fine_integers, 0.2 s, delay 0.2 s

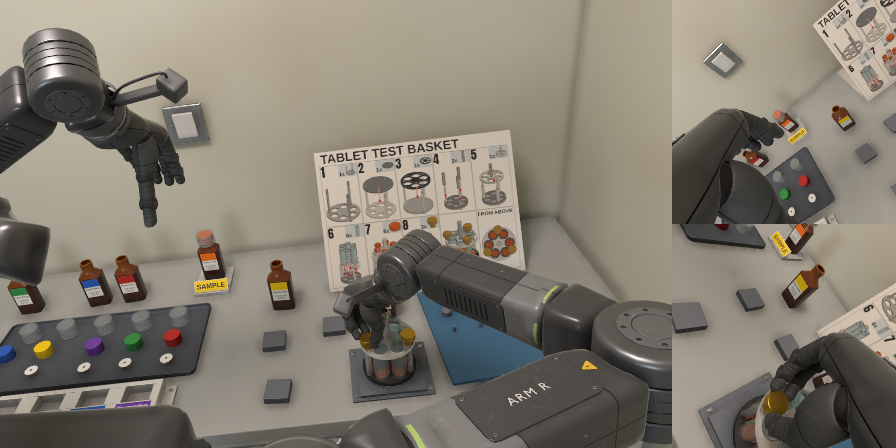R 459 -265 108, 0 0 -100, 81 59 0, 18, tips 15 30 124, 24 64 125, 6 63 125, -10 42 57, -22 41 52. L 437 -12 407, 0 0 -100, -100 0 0, 96, tips 15 12 123, 21 -106 124, 4 -106 125, -13 -107 122, -28 -104 102. Base. Camera -198 -300 721, 85 8 -51, 2 -99 -11
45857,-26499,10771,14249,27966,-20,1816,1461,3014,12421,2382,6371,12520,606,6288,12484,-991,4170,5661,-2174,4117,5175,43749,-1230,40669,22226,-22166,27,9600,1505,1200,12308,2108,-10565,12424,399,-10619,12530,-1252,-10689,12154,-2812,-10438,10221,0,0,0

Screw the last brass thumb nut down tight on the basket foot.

45883,-26484,10784,8938,30096,-10,2149,1430,2794,12459,2402,6591,12533,603,6506,12505,-993,4069,5878,-2169,3999,5293,43730,-1213,40677,22228,-22168,34,9600,1505,1200,12308,2108,-10565,12424,399,-10619,12530,-1252,-10689,12154,-2812,-10438,10221,2,17,1
